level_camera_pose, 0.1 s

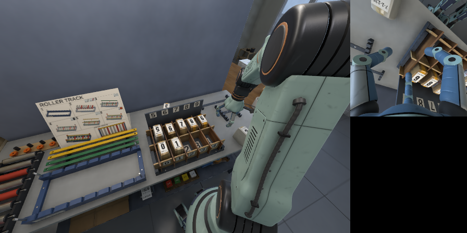R 294 500 444, -3 100 0, -92 -3 -38, 79, tips 0 -48 147, 41 23 147, -41 24 147. Base. Head -30 47. Camera 1528, 0 74 68, 100 0 0
R574625361497600500408497462079t500500500i500500500m500500500 B500500500 E500500

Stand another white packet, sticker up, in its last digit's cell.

R586628357499600499408499460080
